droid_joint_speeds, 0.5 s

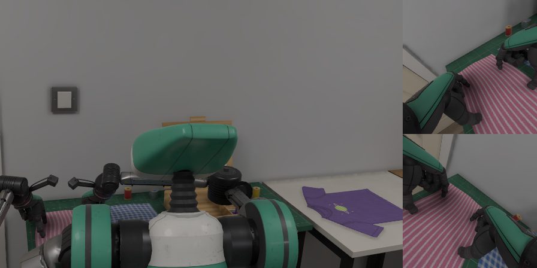R joints 116 -3 -90 81 -119 72 -104, 562 212 794, -4 12 -99, 96 27 0, 48, tips 15 4 124, 15 90 126, 6 44 74, -10 40 66, -21 39 60. L joints 30 57 13 116 67 -82 24, 551 342 794, 0 -28 -96, -100 -2 0, 48, tips 15 -4 124, 15 -89 125, 6 -44 74, -10 -40 66, -21 -39 60. Torso joints 75. Base. Camera -799 210 1502, 93 -24 -28, -22 -97 8

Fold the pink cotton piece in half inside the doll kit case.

[-0.01, -0.02, -0.01, -0.03, 0.01, 0.00, -0.02, 0.57, -0.001, 0.014, 0.000, -0.001, -0.010, -0.001, 0.000, 0.000, 0.000, 0.000, 0.000, 0.000, 0.000, 0.000, 0.000, -0.01, -0.01, 0.00, -0.01, 0.00, 0.01, -0.01, 0.58, -0.001, -0.015, 0.000, -0.001, 0.011, -0.001, 0.000, 0.000, 0.000, 0.000, 0.000, 0.000, 0.000, 0.000, 0.000, -0.001, 0.000, 0.000, 0.000]
